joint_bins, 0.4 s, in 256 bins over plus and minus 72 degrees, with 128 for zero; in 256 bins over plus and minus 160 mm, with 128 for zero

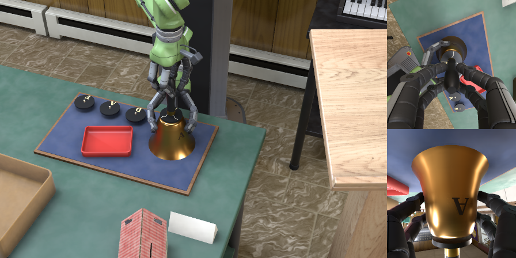R joints -23 -10 19 78 133 47 121, 596 -77 72, 81 -5 -58, 6 100 0, 79, tips 18 -48 146, 18 47 146, -18 40 146, -18 -41 146. L joints -28 39 27 36 134 128 -59, 595 -77 211, 0 0 -100, 75 -66 0, 13, tips 18 15 147, 18 -14 147, -18 -14 147, -18 14 147. Torso joints 790. Base. Camera 1614 -53 1065, -71 2 -70, 2 100 1

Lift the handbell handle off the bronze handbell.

128 128 128 128 128 128 128 130 128 128 128 128 128 128 128 128 128 128 128 128 128 126 136 119 130 124 63 27 128 128 128 128 128 128 128 128 128 128 128 128 128 128 128 128
